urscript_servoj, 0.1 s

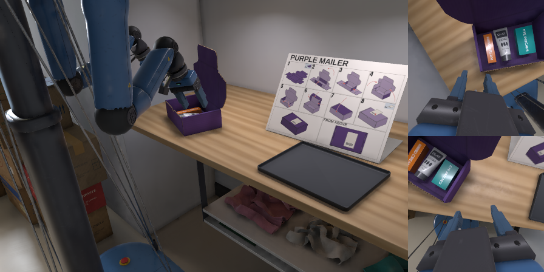R joints -28 -19 133 -11 -93 2, 363 -116 160, 40 -1 -92, 35 -92 16, 67. L joints 6 -7 123 10 -95 -47, 456 219 162, 37 -13 -92, -66 -74 -16, 40. Torso joints 781. Base. Camera -332 -992 559, 58 70 -43, 74 -67 -9
servoj([-0.4815, -0.3395, 2.3266, -0.1937, -1.6251, 0.0401]) # right
rq_move(74) # right
servoj([0.1102, -0.1209, 2.1483, 0.1715, -1.6540, -0.8215]) # left
rq_move(147) # left
set_torso([0.781])
set_base([0.000, 0.000, 0.0000])

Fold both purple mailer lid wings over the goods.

servoj([-0.4936, -0.3361, 2.3254, -0.2003, -1.6301, 0.0493]) # right
servoj([0.1200, -0.1213, 2.1468, 0.1775, -1.6534, -0.8293]) # left
set_base([-0.001, 0.005, -0.0096])
